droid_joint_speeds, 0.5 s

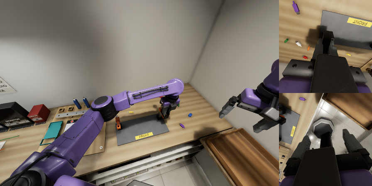R joints 157 63 47 115 80 120 -158, 407 -289 357, 0 0 -100, -34 -94 0, 94. L joints 81 2 103 68 -64 -121 -46, 537 -56 167, 4 2 -100, -48 88 0, 18. Torso joints 822. Base. Camera 131 19 682, 71 17 -69, 23 -97 0

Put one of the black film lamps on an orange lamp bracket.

[0.00, 0.00, 0.00, -0.01, 0.00, 0.00, 0.00, 0.00, -0.01, 0.00, 0.00, -0.01, -0.01, 0.01, -0.01, 1.00, 0.000, 0.000, 0.000, 0.000]
